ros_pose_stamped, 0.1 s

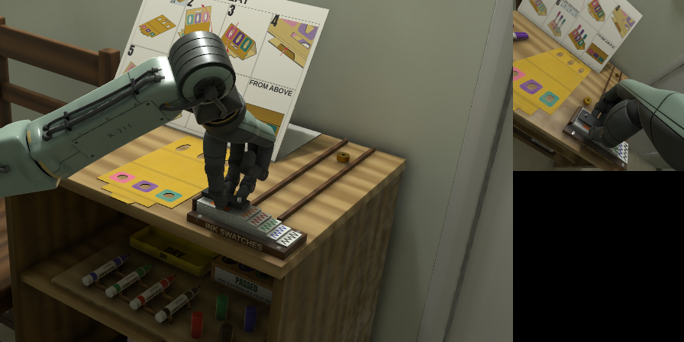R 520 -216 53, 0 1 -100, 96 27 0, 19, tips 20 36 148, 31 75 150, 8 75 150, -13 51 67. Camera -122 -898 537, 65 63 -43, 73 -68 9
pose: {position: {x: 0.5196, y: -0.2164, z: 0.0525}, orientation: {x: -0.604, y: -0.797, z: -0.005, w: 0.004}}
gripper: {position: 0.0193}
thumb: {thumb_x: 0.0195, thumb_y: 0.0363, thumb_z: 0.1484}
index: {index_x: 0.0306, index_y: 0.0746, index_z: 0.1500}
middle: {middle_x: 0.0076, middle_y: 0.0747, middle_z: 0.1497}
ring: {ring_x: -0.0134, ring_y: 0.0515, ring_z: 0.0675}

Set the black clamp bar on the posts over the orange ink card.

pose: {position: {x: 0.5196, y: -0.2164, z: 0.0514}, orientation: {x: -0.605, y: -0.797, z: -0.005, w: 0.005}}
gripper: {position: 0.0196}
thumb: {thumb_x: 0.0195, thumb_y: 0.0353, thumb_z: 0.1484}
index: {index_x: 0.0306, index_y: 0.0756, index_z: 0.1500}
middle: {middle_x: 0.0076, middle_y: 0.0756, middle_z: 0.1497}
ring: {ring_x: -0.0134, ring_y: 0.0516, ring_z: 0.0675}
